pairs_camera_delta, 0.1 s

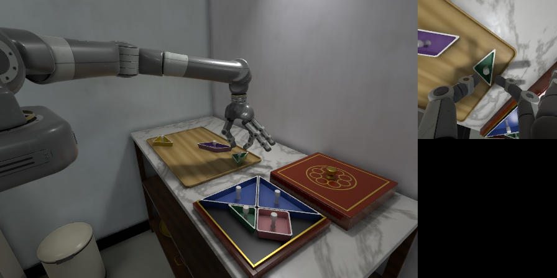R 126 20 864, 7 93 36, 86 13 -49, 30, tips 0 -28 176, 30 125 157, 0 26 178, -30 124 157. Camera 1241, -5 -92 -38

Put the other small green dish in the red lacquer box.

position x=+0 y=-2 z=+4 rotation rx=+0.1 ry=-0.3 rz=-0.7 grip=+1 thumb thumb_x=+0 thumb_y=+0 thumb_z=+0 index index_x=+0 index_y=-1 index_z=+1 middle middle_x=+0 middle_y=+0 middle_z=+0 ring ring_x=+0 ring_y=-1 ring_z=+1
